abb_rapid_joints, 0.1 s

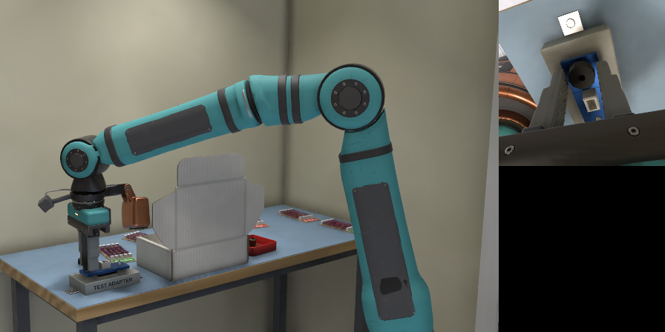R joints -3 8 102 0 71 132, 721 29 58, 0 0 -100, 77 -64 0, 30. Camera 77 1273 498, 23 -96 -17, -97 -24 2
MoveAbsJ [-2.5,7.8,101.5,0.0,70.5,132.5], vmax, fine, tool0;
g_MoveTo 30.4;

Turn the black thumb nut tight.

MoveAbsJ [-2.6,7.6,100.9,-0.1,71.4,113.1], vmax, fine, tool0;
g_MoveTo 38.4;
